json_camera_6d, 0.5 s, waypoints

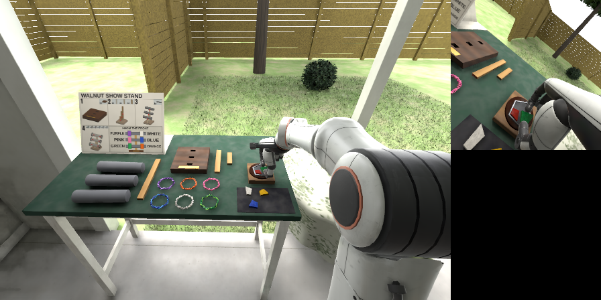R 166 84 860, -1 82 57, -7 -57 82, 14, tips 24 41 155, 25 89 157, 9 64 89, -14 60 80, -31 59 72. Base. Camera 618, 0 -81 -58
{"arm": {"position": [0.166, 0.084, 0.860], "rotation": [-0.998, 0.030, -0.064, -0.069, -0.569, 0.819], "gripper": 0.014, "thumb": [0.024, 0.041, 0.155], "index": [0.025, 0.089, 0.157], "middle": [0.009, 0.064, 0.089], "ring": [-0.014, 0.060, 0.080], "little": [-0.031, 0.059, 0.072]}, "base": [0.000, 0.000, 0.000]}

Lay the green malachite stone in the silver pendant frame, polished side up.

{"arm": {"position": [0.165, 0.083, 0.865], "rotation": [-1.000, 0.013, -0.010, -0.015, -0.576, 0.817], "gripper": 0.000, "thumb": [0.025, 0.050, 0.151], "index": [0.027, 0.079, 0.153], "middle": [0.009, 0.064, 0.089], "ring": [-0.014, 0.061, 0.079], "little": [-0.031, 0.059, 0.073]}, "base": [0.000, 0.000, 0.000]}
